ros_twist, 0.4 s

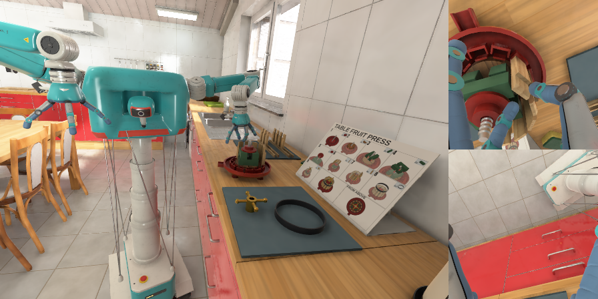R 372 -240 245, 1 0 -100, -13 99 0, 126, tips 0 -95 108, 95 0 109, 0 95 109, -93 0 110. L 308 409 150, -1 16 -99, -100 -3 0, 21, tips 0 18 123, 81 0 119, 0 -16 123, -83 0 119. Base. Camera 1104 -155 416, -81 48 -32, 49 87 8

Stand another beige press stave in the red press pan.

right_twist: {linear: {x: 0.000, y: 0.000, z: 0.000}, angular: {x: 0.00, y: 0.00, z: 0.00}}
right_gripper: {position: 0.126}
right_thumb: {thumb_x: 0.000, thumb_y: 0.000, thumb_z: 0.000}
right_index: {index_x: 0.000, index_y: 0.000, index_z: 0.000}
right_middle: {middle_x: 0.000, middle_y: 0.000, middle_z: 0.000}
right_ring: {ring_x: 0.000, ring_y: 0.000, ring_z: 0.000}
left_twist: {linear: {x: -0.037, y: 0.136, z: 0.084}, angular: {x: -0.09, y: -0.03, z: 1.31}}
left_gripper: {position: 0.028}
left_thumb: {thumb_x: 0.000, thumb_y: 0.000, thumb_z: 0.000}
left_index: {index_x: 0.017, index_y: 0.000, index_z: -0.014}
left_middle: {middle_x: 0.000, middle_y: 0.000, middle_z: 0.000}
left_ring: {ring_x: -0.021, ring_y: 0.000, ring_z: -0.016}
cmd_vel: {linear: {x: 0.000, y: 0.000}, angular: {z: 0.000}}
